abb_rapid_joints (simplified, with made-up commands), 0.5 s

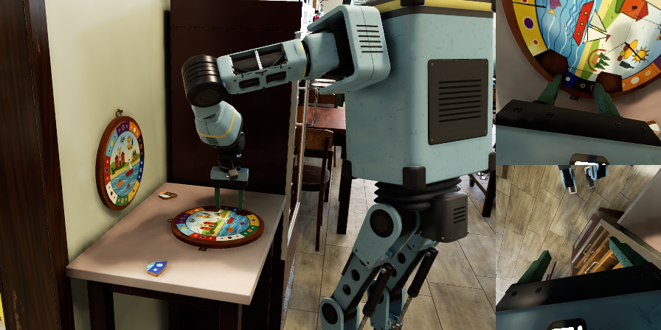R joints 156 9 -138 132 -51 37 -101, 286 -89 330, 0 0 -100, 0 100 0, 110. L joints 77 66 -114 108 62 -51 17, 315 375 25, 0 0 -100, 60 80 0, 60. Torso joints 505. Base. Camera -816 1038 569, 80 -52 -30, -53 -85 4
T_ROB_R: MoveAbsJ [155.9,8.6,-137.7,131.8,-51.4,37.4,-101.3], v10, fine, tool0;
T_ROB_R: g_MoveTo 110.0;
T_ROB_L: MoveAbsJ [77.0,66.4,-113.9,107.9,61.7,-51.2,16.6], v10, fine, tool0;
T_ROB_L: g_MoveTo 59.9;
Set_torso [505.0];
Set_base [0.0,0.0,0.0];

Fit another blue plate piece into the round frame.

T_ROB_L: MoveAbsJ [78.2,68.5,-113.3,110.3,62.3,-53.0,15.9], v20, fine, tool0;
T_ROB_L: g_MoveTo 52.2;
